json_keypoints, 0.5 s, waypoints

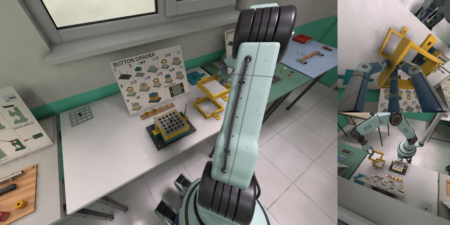R 178 -491 176, 10 25 -96, 36 89 27, 3, tips 0 -17 146, 5 3 146, -5 4 146. Base. Camera 27 150 631, 41 -50 -77, -77 -63 0
{"arm": {"points": [165.1, -521.2, 291.4, 173.4, -501.6, 172.7, 181.7, -480.8, 179.0], "thumb": [0.0, -16.9, 145.5], "index": [4.5, 3.4, 146.2], "middle": [-5.2, 3.5, 145.8]}, "base": [0.0, 0.0, 0.000]}

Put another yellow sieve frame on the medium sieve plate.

{"arm": {"points": [165.4, -521.3, 326.6, 167.3, -516.1, 203.4, 187.6, -465.9, 218.7], "thumb": [0.0, 12.4, 127.1], "index": [-29.4, -17.0, 110.2], "middle": [27.9, -15.8, 111.9]}, "base": [0.2, 0.9, 0.000]}
